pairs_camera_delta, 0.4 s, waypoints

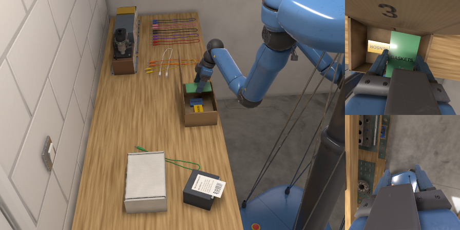R 519 -266 1769, -10 50 86, 91 -31 28, 62. L 126 -146 1754, -31 73 61, -5 -66 75, 71. Base. Camera 2056, -5 -74 -67

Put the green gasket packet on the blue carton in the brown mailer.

R: position x=+0 y=+0 z=+0 | L: position x=-7 y=-7 z=+6 rotation rx=+0.4 ry=-0.1 rz=+0.5 grip=-2 | base forward=+0 left=+0 turn_left=+0.0
